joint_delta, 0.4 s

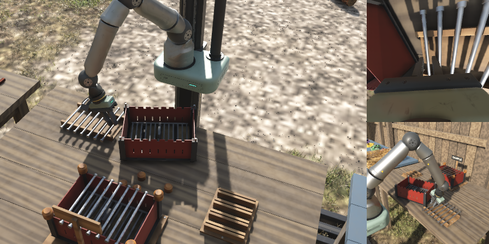R joints 20 42 -6 109 36 46 -55, 482 -120 41, 0 39 -92, 1 -92 -39, 21. Torso joints 582. Base. Camera 1508 587 1189, -69 -26 -68, -38 93 3

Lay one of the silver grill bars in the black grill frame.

R501510506502506487495500 B500500500
